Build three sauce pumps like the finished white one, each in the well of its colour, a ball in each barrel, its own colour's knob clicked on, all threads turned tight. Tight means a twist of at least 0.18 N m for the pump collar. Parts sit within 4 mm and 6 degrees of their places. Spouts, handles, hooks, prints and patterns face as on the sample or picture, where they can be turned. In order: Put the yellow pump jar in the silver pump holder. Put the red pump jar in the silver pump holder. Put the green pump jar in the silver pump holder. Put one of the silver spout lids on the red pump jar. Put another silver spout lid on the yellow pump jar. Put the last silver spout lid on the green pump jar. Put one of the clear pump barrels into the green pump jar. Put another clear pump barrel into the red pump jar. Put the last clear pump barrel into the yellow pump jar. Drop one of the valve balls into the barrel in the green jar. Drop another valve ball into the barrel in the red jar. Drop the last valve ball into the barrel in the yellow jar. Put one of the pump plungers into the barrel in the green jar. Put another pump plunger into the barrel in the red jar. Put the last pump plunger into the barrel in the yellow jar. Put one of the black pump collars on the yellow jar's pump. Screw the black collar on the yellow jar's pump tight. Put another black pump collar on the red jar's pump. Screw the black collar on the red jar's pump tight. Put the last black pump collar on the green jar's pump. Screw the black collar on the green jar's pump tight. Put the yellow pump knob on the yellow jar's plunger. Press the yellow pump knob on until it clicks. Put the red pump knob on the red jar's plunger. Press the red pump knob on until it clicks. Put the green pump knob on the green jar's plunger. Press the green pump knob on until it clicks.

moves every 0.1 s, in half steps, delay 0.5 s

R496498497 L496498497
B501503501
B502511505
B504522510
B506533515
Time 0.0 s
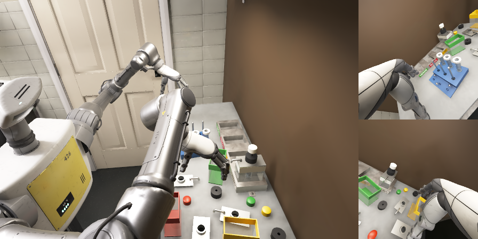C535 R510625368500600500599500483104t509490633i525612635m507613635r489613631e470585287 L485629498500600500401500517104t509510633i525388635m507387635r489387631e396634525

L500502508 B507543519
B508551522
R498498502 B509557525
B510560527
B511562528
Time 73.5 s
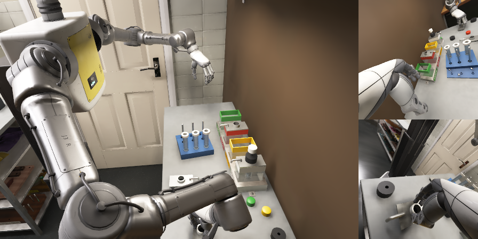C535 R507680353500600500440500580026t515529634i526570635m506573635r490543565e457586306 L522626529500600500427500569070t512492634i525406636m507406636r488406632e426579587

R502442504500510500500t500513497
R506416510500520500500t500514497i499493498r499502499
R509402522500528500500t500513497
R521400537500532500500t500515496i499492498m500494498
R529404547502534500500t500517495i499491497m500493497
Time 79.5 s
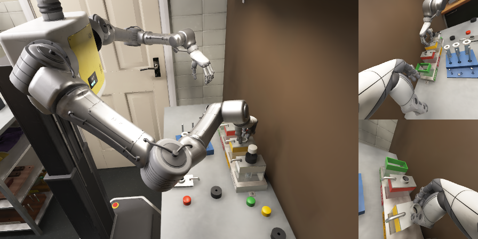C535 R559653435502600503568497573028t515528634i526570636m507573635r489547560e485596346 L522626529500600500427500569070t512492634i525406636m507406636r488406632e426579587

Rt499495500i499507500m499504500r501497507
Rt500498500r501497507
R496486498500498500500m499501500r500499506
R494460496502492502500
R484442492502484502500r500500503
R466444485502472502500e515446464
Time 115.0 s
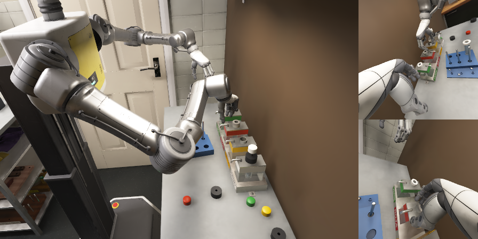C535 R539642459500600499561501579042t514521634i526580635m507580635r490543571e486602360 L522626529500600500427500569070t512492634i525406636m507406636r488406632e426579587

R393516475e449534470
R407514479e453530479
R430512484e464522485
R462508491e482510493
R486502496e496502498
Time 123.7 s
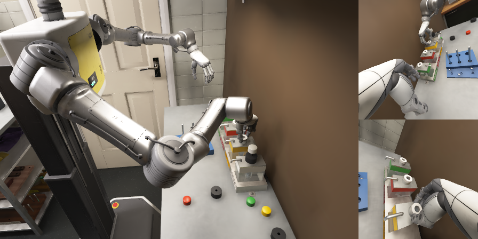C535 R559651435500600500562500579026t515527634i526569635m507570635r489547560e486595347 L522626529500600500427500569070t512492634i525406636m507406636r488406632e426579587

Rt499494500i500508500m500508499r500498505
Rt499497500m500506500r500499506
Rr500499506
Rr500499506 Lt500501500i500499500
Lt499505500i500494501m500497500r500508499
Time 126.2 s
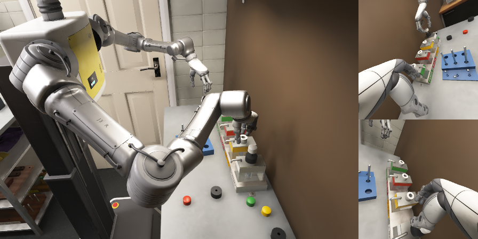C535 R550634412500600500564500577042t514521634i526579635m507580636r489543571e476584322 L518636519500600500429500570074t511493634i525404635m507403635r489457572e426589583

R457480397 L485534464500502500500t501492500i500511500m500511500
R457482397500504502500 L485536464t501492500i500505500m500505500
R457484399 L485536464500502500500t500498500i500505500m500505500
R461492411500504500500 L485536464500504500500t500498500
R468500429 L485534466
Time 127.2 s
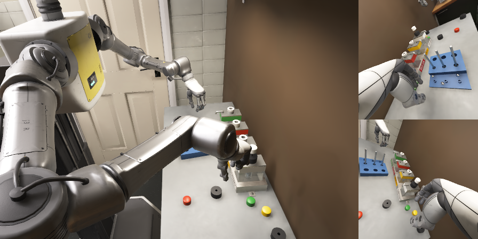C535 R529625361501600500568499573042t514521634i526579635m507580636r489543571e441558290 L512655501500600500431500573024t515470634i525430636m506430635r489457572e426606572

L487528472500502500500m500497501
L487524478i501496501r500500502
L490518484
L494510490
hold
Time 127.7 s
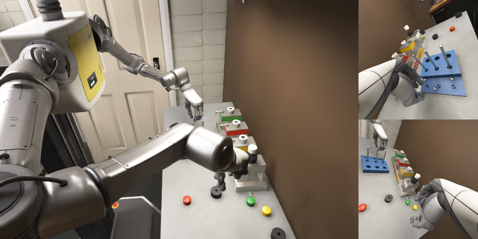C535 R527626357500600500569500573042t514521634i526579635m507580636r489543571e440557289 L509665492500600500433500574010t517461632i525435634m507435634r489456569e424614565

hold
hold
hold
R498498502
R498498504 L500498504
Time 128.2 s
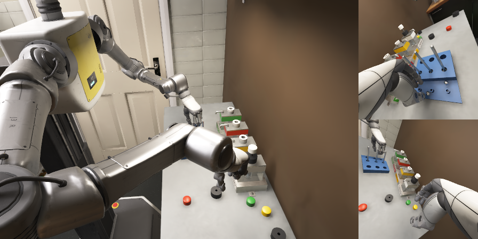C535 R527626357500600500569500573042t514521634i526579635m507580636r489543571e440557289 L507670487500600500433500574021t516468634i526431635m507431635r489456572e424618562

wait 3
L498514500
L498530500
L498542500
L498544500t500498500i500502500m500502500
L498542500t501495500i500505500m500505500
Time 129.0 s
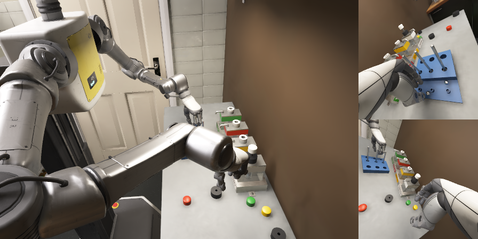C535 R527626358500600500569500573042t514521634i526579635m507580636r489543571e440557290 L507670487500600500433500574021t516468634i526431635m507431635r489456572e424617562

L498534502t501495500i500505500
L498520502t501495500i500506500m500505500
Lt501496500i500506500m500505500
Lt500501500i500506500m500505500
Lt500501500m500505500
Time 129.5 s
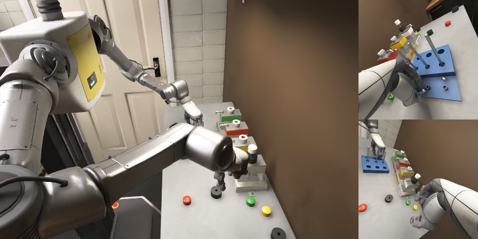C535 R527626358500600500569500573042t514521634i526579635m507580636r489543571e440557290 L507680487500600500433500574017t516466634i526433636m507433635r489456572e422620559

Li499501499m500505500
Lt500496499i499504498m500500499
L494496502t501491498i499506498m500501499r500500498
L496472502t501489497i499507498m500502498r500500497
L498440502t501491497i498508498r500500497
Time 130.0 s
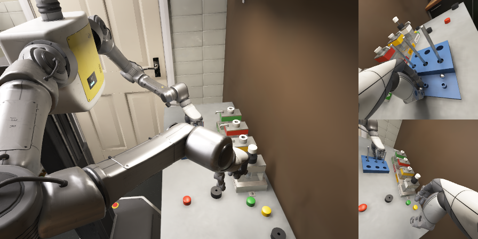C535 R527626358500600500569500573042t514521634i526579635m507580636r489543571e440557290 L507682487500600500433500574008t516464635i526439636m507440636r489456572e422621558

L506412502t500492497m500504498r500500497
L516398504t500493498m500503499r500500497
L536398505t500492497r500500497
L552406508t500491498r500500497
L572420508t500491498r500499497
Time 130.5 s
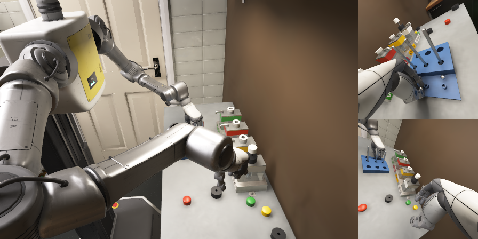C535 R527626358500600500569500573042t514521634i526579635m507580636r489543571e440557290 L507677487500600500433500574004t517461634i527439636m507442635r489456569e422620560

L584434511t500494498i499506498m499500500r500499497
L594450511t500494498
L598462511t500493498r500499499e579474476
L602470511t500492498m500501499
L602474513t500491498i498507498
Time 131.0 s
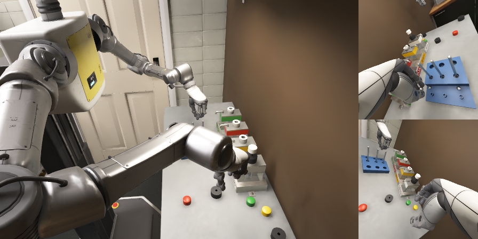C535 R527626358500600500569500573042t514521634i526579635m507580636r489543571e440557290 L518653488500600501433500574004t516462634i526440636m507443635r489456564e436610565

L598482513t500491497m501502499r500499499
L584494511t500491498
L554512508t500492497i498508497m500501500r500499499
L522526505500500498500t500492498
L502522504t500492497r500500499
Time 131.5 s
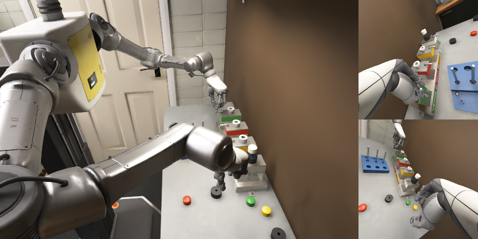C535 R527626358500600500569500573042t514521634i526579635m507580636r489543571e440557290 L544644491499600500433499574004t517461634i527440636m506442634r489455562e456602560

Lt500494498i498506498m500499500
Lt500494498r500501501
Lt500494498
Lt499494499r500501502
L500500500t499494499
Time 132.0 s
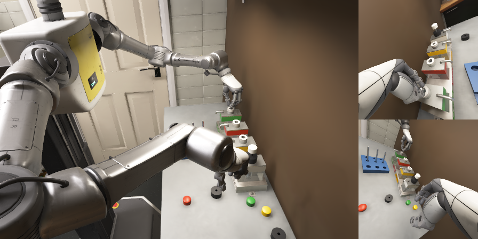C535 R527626358500600500569500573042t514521634i526579635m507580636r489543571e440557289 L556646492499600500433499575004t517462634i526440636m506443634r489453561e464600554

Lt499494499
L500498500t499493498
Lt499493498
Lt499493498
Lt499494498
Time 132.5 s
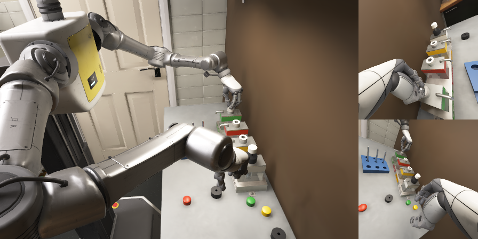C535 R527626358500600500569500573042t514521634i526579635m507580636r489543571e440557289 L557647492500600500433500575005t516462635i526440636m506442634r489455562e464600554

Lt499495498i499505498
Lt500498499i500502499
Lt500500501i500499500
Lt500501500m500499500
Li499499500m500498500
Lt500501499i500499500m500498500
Lt499503500i500495500m500495501r500501503
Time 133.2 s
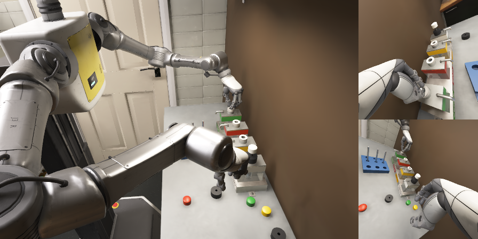C535 R527626358500600500569500573042t514521634i526579635m507580636r489543571e440557289 L557647492500600500433500575005t516462634i526440636m506442634r489455562e464600554

Lt499506500i500493500m500492501r500501506
Lt499504500i500494499r500501506
Lt500501500r500501505
hold
Lr500500502
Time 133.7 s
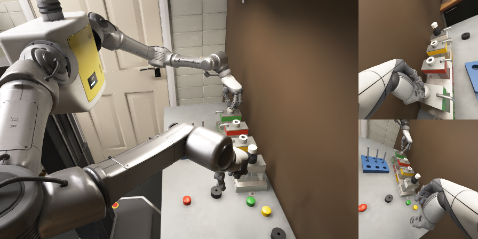C535 R527626358500600500569500573042t514521634i526579635m507580636r489543571e440557289 L557647492500600500433500575008t516463634i526438636m507440635r489455563e464600554

L498496502i500501500
L498492502
L498488502
hold
L498494500
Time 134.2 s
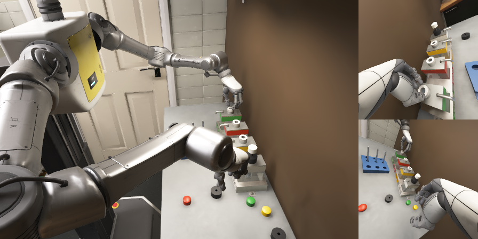C535 R527626358500600500569500573042t514521634i526579635m507580636r489543571e440557289 L557647492500600500433500575019t516467635i526431635m507432635r489457571e464600554

hold
hold
Li500499500
Lt499505501i499493502m500503497
Lt497517502i497479503m499515484
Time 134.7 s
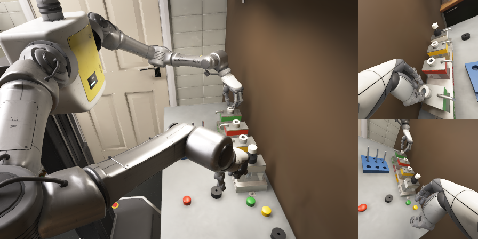C535 R527626358500600500569500573042t514521634i526579635m507580636r489543571e440557289 L557645492500600500433500575019t516467635i526432635m507432635r489456571e465600554

Lt495532501i496466501m499522464
Lt494536498i493465497m500515458
Lt496527496i493477496m501503466
Lm501499482
Lm501500492
Lt500501500
L494498502500498500500t501496501i500502501m500500498
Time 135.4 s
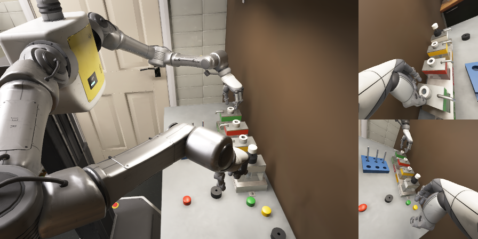C535 R527626358500600500569500573042t514521634i526579635m507580636r489543571e440557289 L557645492500600500433500575046t512490637i523404638m505452608r489456571e465600554

L484500498500494500500t501492501i499505501
L474502493498488500500t502489501i500508501
L466504491498484498500i500510500
L462504491498480498500i500510500
L458504489500478498500i500510500
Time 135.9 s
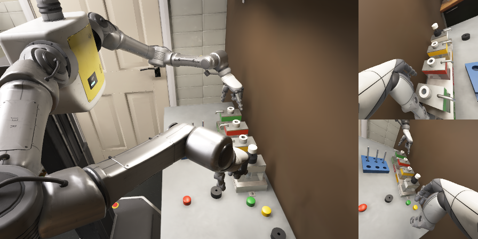C535 R527626358500600500569500573042t514521634i526579635m507580636r489543571e440557289 L557645492500600500433500574074t509510633i517388634m507453581r489456571e464600554

L458504489500478500500t501498498i500510500
L460506489500478500500t501495499i500510500
L460506489500478500500t502492500i500511500
L460506489500478498500t502490500i500511500
L460504489500478498500t502489500i500511500
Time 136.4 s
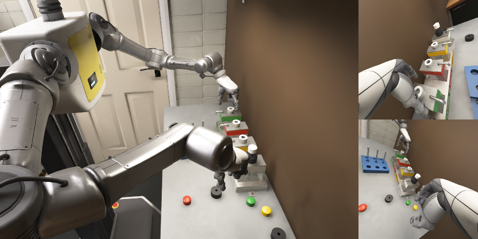C535 R527626358500600500569500573042t514521634i526579635m507580636r489543571e440557289 L550646490501600499424501565054t511498635i516402636m507453580r489456571e457606555

L460506489500478500500t502490500i500511500
L460508489500480500500t502491500
L460510489500480500500t501492500i500506499
L462512491500478498500t501492500i500505499
L462516489500478498500t502491500i500503500
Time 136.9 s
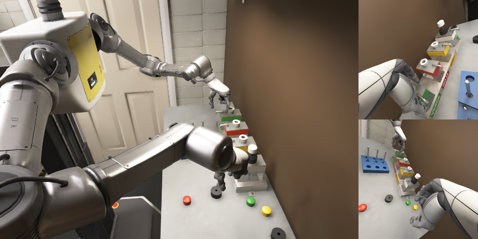C535 R527626358500600500569500573042t514521634i526579635m507580636r489543571e440557289 L540648487502600499413502549036t512488634i516419636m507453580r489456571e448615553

L464520489500478500500t500501500i500501500
L466524491500478500500t500496499i500506499m500500499r500500499
L468526493500478500500t500499500i500501500m500500501r500500501
L472530493500480498500t501496500m500500501
L476532493500480498500t500497501r500500501
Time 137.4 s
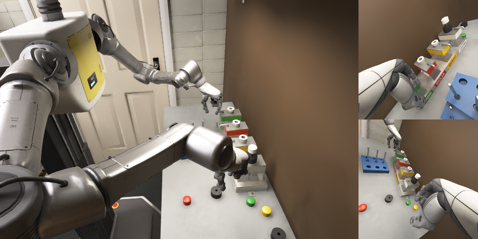C535 R527626358500600500569500573042t514521634i526579635m507580636r489543571e440557290 L531650484503600499405503531017t514474634i517431635m507453580r489456571e439623547

L480536495500478498500t501496500
L484536498500478500500i500504499m500500499r500500499
L488538498500478500500t500499500i499500500
L492538500500480498500
L494534500502482498500
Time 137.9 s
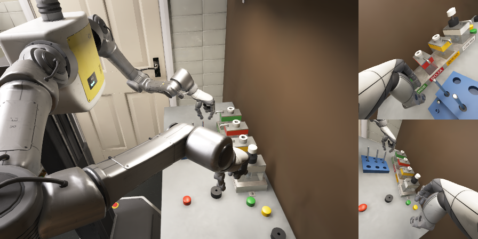C535 R527626358500600500569500573042t514521634i526579635m507580636r489543571e440557290 L523657481504600500401504512011t515470634i517433635m507453581r489456572e430631539

L496526500500488498500i500499500m500500501
L496514502500494500500
L498504502500498500500
L498498502
hold
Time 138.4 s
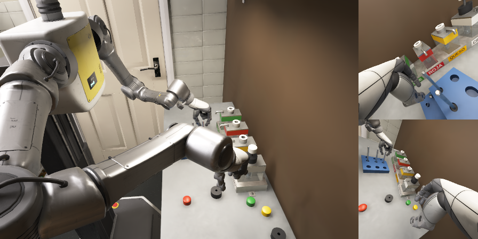C535 R527626357500600500569500573042t514521634i526579635m507580636r489543571e440557290 L520667480505600500400505493009t516467634i517433635m507453580r489456571e424636531

L498500502
L500514502
L500530502
L498542502e496502500
Re506496502 L498544502t500498500i500501500e496502500
L498540504t501495500i500504500e496502496
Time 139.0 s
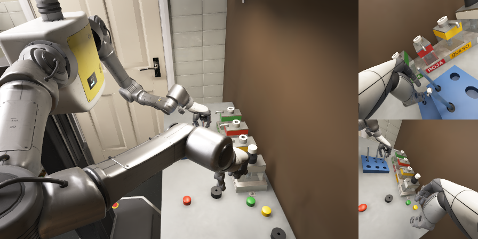C535 R527626358500600500569500573042t514521634i526579635m507580636r489543571e440557290 L520670480505600501401505488009t516468634i517432635m507453581r489456571e423637530

L498532502e496502494
L498520502t501495500i501504500
Lt501496500i501504500
Lt500498499i500502499m500500499
L498502502t500494498i500506498m500500497r500500498
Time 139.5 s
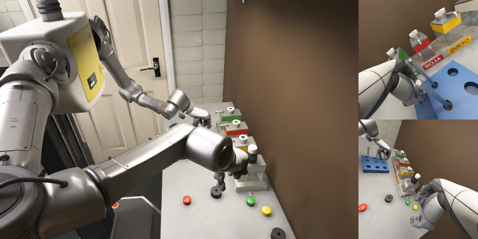C535 R527626358500600500569500573042t514521634i526579635m507580636r489543571e440556290 L520679480504600501401504489008t516467634i517433635m507453581r489456571e422637529

L498498502t501494498i501506498m500500496r500500497
L498474502t501493498r500500497
L500444502500502500500t501493498m500500497r500500497
L510420496500514500500t501493498m500500497r500500497
L522412491500528502500t500493498i500506498m500500497r500500497e559472536
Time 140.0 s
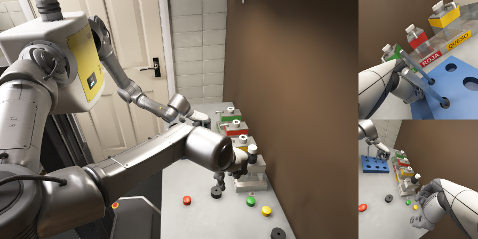C535 R527626357500600500569499573042t514521634i526579635m507580636r489543571e440556290 L520682480505600501401505489002t516463634i517436635m507453580r489456571e421638529

L539414483500536502500m500500497r500499497e579462538
L551422480500538502500
L559430474500538502500t501494498i501506498m500500497r500499498
L563436472500536502500
L567440470500536502500
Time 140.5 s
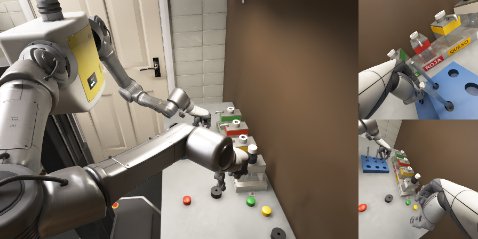C535 R527626357500600500569499573042t514521634i526579635m507580636r489543571e440556290 L522670479505600500400505495001t516462634i518437635m507452575r489456566e427635533

L569442468500538502500
L571446468498538502500
L571454470498536502500
L567470472500532502500
L557488476500526500500
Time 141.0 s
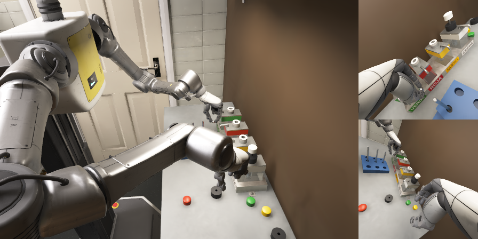C535 R528626358500600500569500573042t514521634i526579635m507580636r489543571e440556290 L536652473502600500404502527001t516462634i517437635m507452571r489455563e450623537

L534514485498518500500
L512532494498512500500
L500528502
Lt501494499i501504499m500500499r500499499
Lt500496499i500503499m499500500r500500501
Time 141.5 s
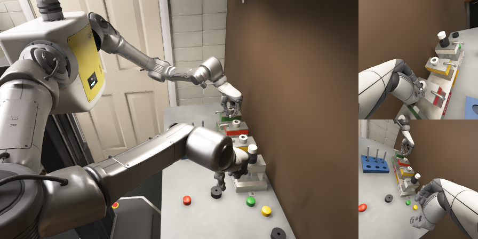C535 R528626358500600500569500573042t514521634i526579635m507580636r489543571e440556289 L554642464500600501417499556001t516462634i517437635m507452571r489455562e470610534

Lm500500501
Lt500497499i500502499
Lt500499500i500501500m501500500r500500499
Lt500501500i501500500m500500499
L496498502500498498500
